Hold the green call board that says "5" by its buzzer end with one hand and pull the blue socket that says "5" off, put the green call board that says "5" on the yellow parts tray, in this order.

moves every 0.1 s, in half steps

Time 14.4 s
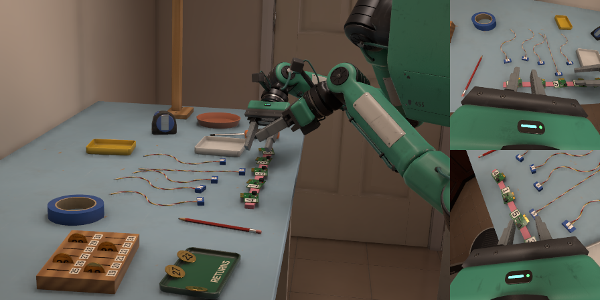C515 R523613663471568432411507544044e627596718 L521591611422558526531500595025e607597524

R537498504487472519500
R533498504489476517500
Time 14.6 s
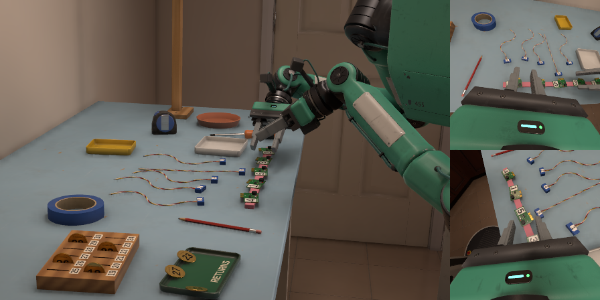C515 R527613664474562426406502535044e632595716 L521591612422558526531500595025e607597524

R522498501493486511500e515508482
R511498501497494503500e504516480
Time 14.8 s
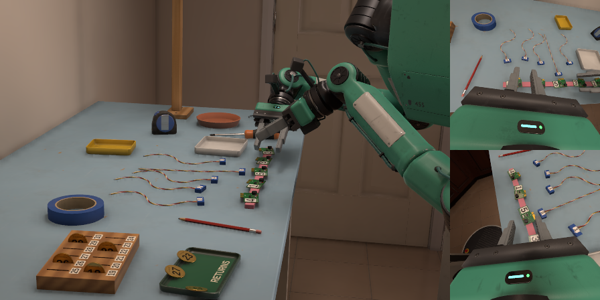C515 R529613664475560424405500531044e634595714 L521591612422558526531500595025e607597524

R504498499e498512488
hold
